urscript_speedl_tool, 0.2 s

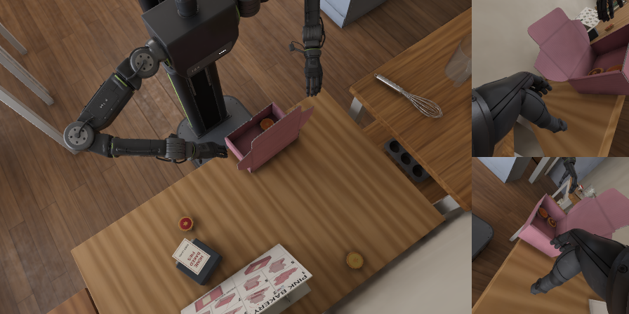R -197 1221 492, 8 99 -8, 90 -4 43, 81, tips 13 -8 103, 18 88 105, 4 88 105, -10 87 102, -24 87 86. L 178 1211 760, -1 91 -43, 1 43 91, 66, tips 12 0 105, 18 -79 105, 3 -79 105, -10 -79 102, -23 -77 91. Base. Camera 2122, -8 93 37, 100 9 0

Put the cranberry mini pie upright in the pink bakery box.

speedl(in_tool([-0.139, -0.170, 0.029, 0.03, -0.01, 0.42]), a=5) # right
rq_move(0) # right
set_thumb([0.000, 0.000, 0.000]) # right
set_index([0.000, 0.000, 0.000]) # right
set_middle([0.000, 0.000, 0.000]) # right
set_ring([0.000, 0.000, 0.000]) # right
set_little([0.000, 0.000, 0.000]) # right
speedl(in_tool([0.000, 0.000, 0.000, 0.00, 0.00, 0.00]), a=5) # left
rq_move(47) # left
set_thumb([0.000, 0.000, 0.000]) # left
set_index([0.000, 0.000, 0.000]) # left
set_middle([0.000, 0.000, 0.000]) # left
set_ring([0.000, 0.000, 0.000]) # left
set_little([0.000, 0.000, 0.000]) # left
set_base([0.000, 0.000, 0.00])
